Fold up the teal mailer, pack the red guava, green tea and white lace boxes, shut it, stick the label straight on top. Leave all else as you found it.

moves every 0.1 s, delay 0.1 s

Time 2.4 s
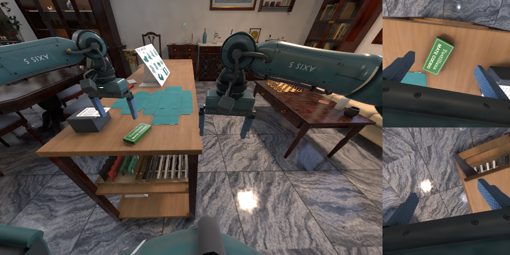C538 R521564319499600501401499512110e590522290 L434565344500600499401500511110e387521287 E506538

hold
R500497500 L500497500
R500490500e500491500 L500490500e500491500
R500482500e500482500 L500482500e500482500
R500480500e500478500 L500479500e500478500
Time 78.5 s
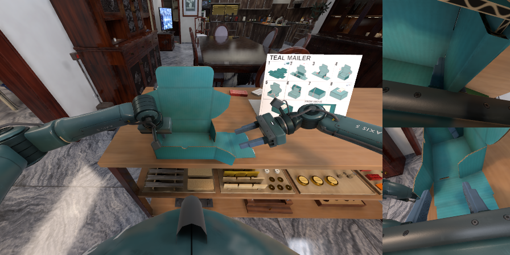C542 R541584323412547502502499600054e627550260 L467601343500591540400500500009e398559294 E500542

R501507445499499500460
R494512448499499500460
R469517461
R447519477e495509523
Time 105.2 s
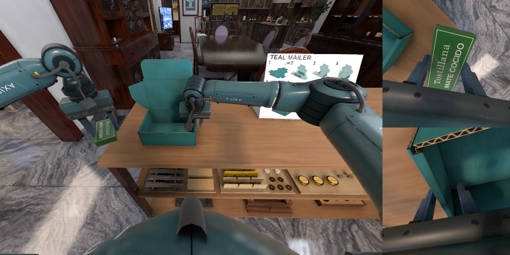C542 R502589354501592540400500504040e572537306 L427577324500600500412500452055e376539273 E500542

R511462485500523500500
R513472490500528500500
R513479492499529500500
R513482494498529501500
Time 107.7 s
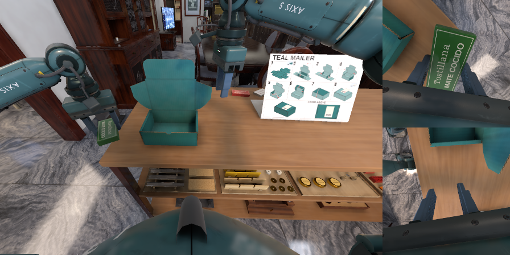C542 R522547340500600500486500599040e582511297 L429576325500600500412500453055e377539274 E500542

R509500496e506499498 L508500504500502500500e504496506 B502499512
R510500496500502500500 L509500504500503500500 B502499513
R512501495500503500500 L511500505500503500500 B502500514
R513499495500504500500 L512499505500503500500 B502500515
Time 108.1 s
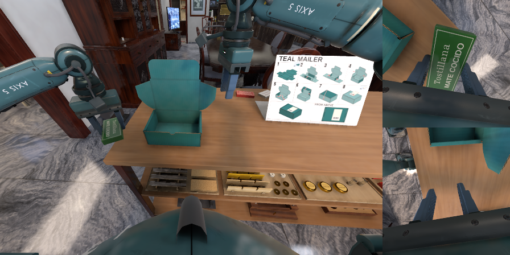C542 R526548338500600500490500599040e585512296 L432577327500600500410500456055e379538277 E500542

R513500494500503500500 L512500505500503500500 B502500517
R514500494500503500500 L513501505500504500500 B502499518
R515500493500504500500 L514500506500504500500 B502499519
R516499493500504500500 L515500506500504500500 B503499520
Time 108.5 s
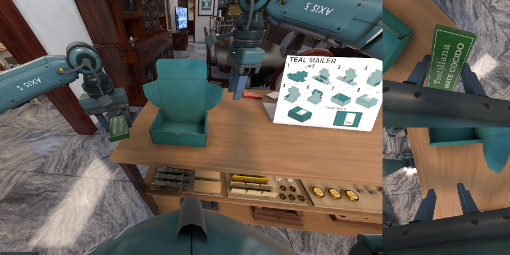C542 R532548336500600500494500600040e591512293 L437576329500600500408500461055e382538281 E500542

R517500492499504500500 L516500506500504500500 B503500521
R517500492499505500500 L517500506501505500500 B503500522
R517500490500505500500 L517500506501505500500 B503500523
R518500489500505500500 L518499505500505500500 B503499523
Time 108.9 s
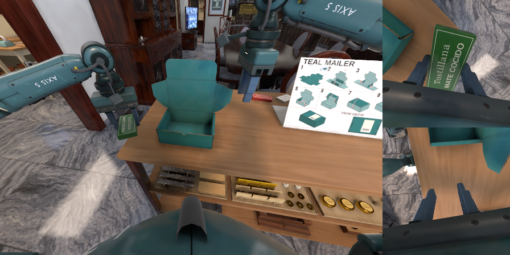C542 R539547333500600500501500600040e597513289 L444577331500600500406500467055e387538286 E500542

R518500490500504500500 L518500505500504499500 B503499523
R518500489500505500500 L519500505500505499500 B503499524
R518500488500505500500 L520500505500505500500 B503499525
R518500488499505500500 L520500504500505500500 B503500526
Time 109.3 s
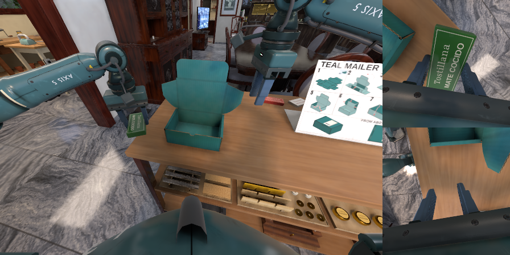C542 R546547328500600501508500600040e604514285 L451577333500600500404500473055e392538291 E500542

R519500488499505500500 L520500504500505500500 B503500526
R518500487500505500500 L520500504500505500500 B503499526
R518500487500505499500 L520500504500505500500 B503499525
R519500486500505500500 L521499503500505500500 B504499525
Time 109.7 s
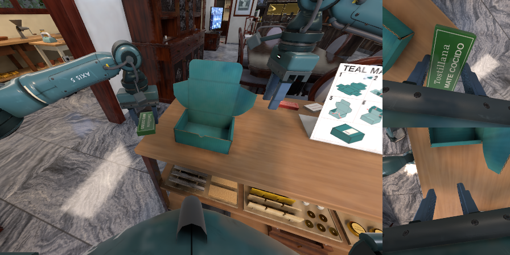C542 R554547323500600500515500599040e611516279 L460577335500600500402500480055e399538296 E500542

R517500486500505500500e514501483 L520500503500505500500 B504500526
R516500486500505500500 L520500502500505500500 B503499526
R516499486500505500500 L520500502501505500500 B503499525
R516499486499505500500 L519500501501505500500 B503499524
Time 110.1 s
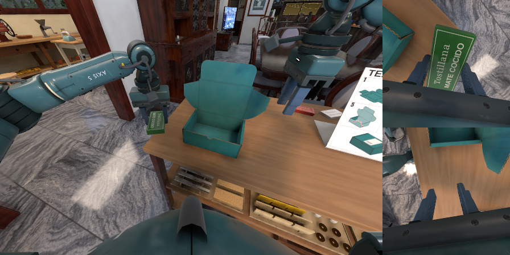C542 R561548317500600500522500597040e617517272 L468577336500600500401500488055e405537300 E500542

R516500486499505500500 L519500501500505500500 B503500524
R514500486500505500500 L518500501499505499500 B503500524
R514500486500504500500 L518499501500504499500 B503500523
R513500487500504500500 L518500500500504500500 B503499522
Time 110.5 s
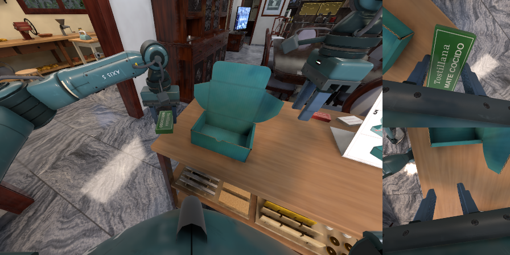C542 R568548311500600500529500596040e621520266 L476577337500600500400500495055e411537303 E500542

R513500487500504500500 L517500500500504500500 B503499520
R512500487500504500500 L516500499500504500500 B502499520
R511500488499504500500 L515500500500504500500 B502500519
R509500489499503499500 L514500499500504500500 B502500518
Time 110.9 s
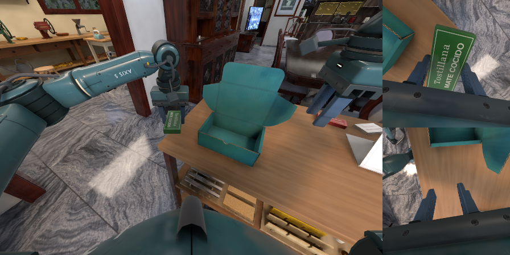C542 R573548306499600500535500594040e625522260 L483577337500600500400500501055e417537305 E500542

R509500489500503500500 L513500499500503500500 B502500516
R508500490500503500500 L512500499500503500500 B502499515
R508499490500503500500 L511499499500503500500 B502499514
R507500492500503500500 L510500500 B502500512
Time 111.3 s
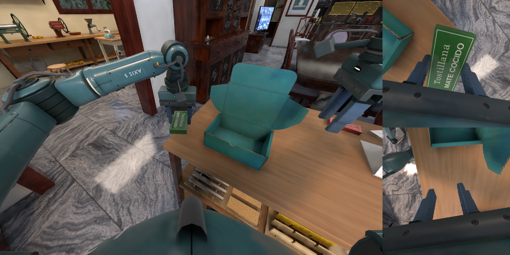C542 R577548301500600500539500592040e627525255 L489577337500600500400500506055e422537306 E500542

R506500493 L508500500500502500500 B502500511
R505500494500502500500 L507500499501502500500 B501500510
R504500495 L506500499501502500500 B501499508
R503500495500501500500 L505500499 B501500506
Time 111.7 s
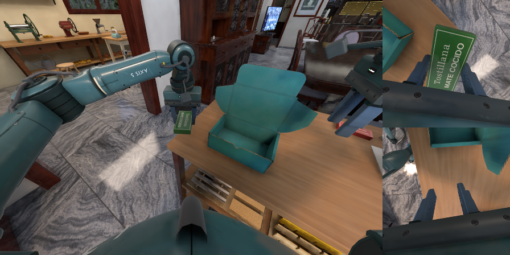C542 R579548298500600500542500591040e629526252 L492577336500600500400500509055e425536307 E500542

R503500496500501500500 L504499500500501500500 B501500505
R502500498 L503500500 B500500504
hold
hold
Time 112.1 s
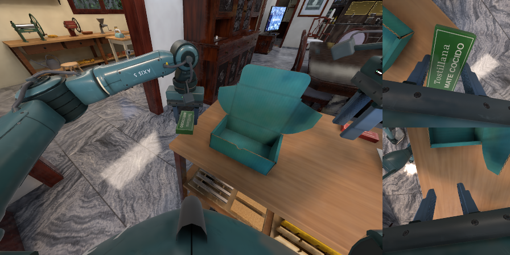C542 R581548297500600500544500590040e629527250 L494577336500600500401500510055e427536307 E500542

hold
R500500500
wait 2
E491501
E467501
E434500
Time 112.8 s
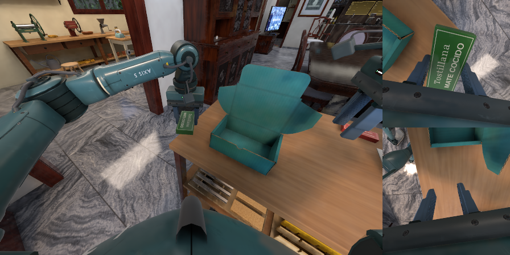C542 R580548297500600500543500590040e629527251 L494577336500600500400500510055e426536307 E500542

E406500
E394500
E404500
E433500
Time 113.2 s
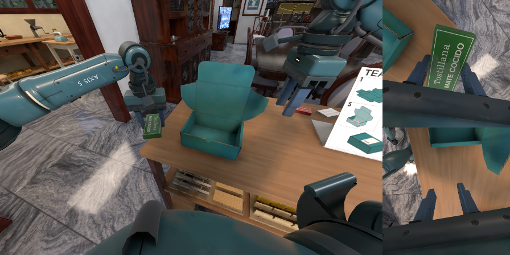C542 R553548319500600500512500599040e614527291 L459577329500600500403500478055e404536280 E481542

hold
hold
hold
hold
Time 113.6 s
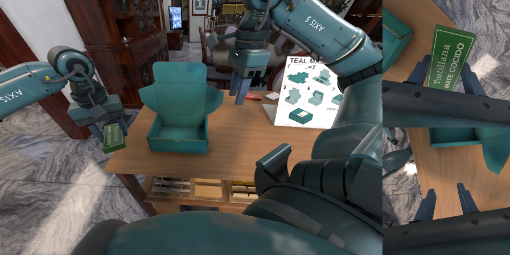C542 R531548329500600500490500599040e596527316 L436577317500600500410500456055e394536257 E468542

hold
hold
R505501523500513500480
R510502546500526500500
R512504557500532499500
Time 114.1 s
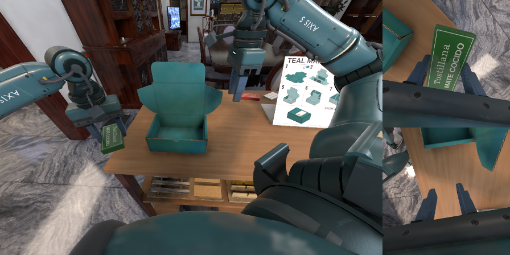C542 R531548336499600500501500600032e596527317 L436577317500600500410500456055e394536257 E468542

R512504558501532499500
R512504558501532499500
R513504558501532500500e487494509
R513506554502532500500e487493508
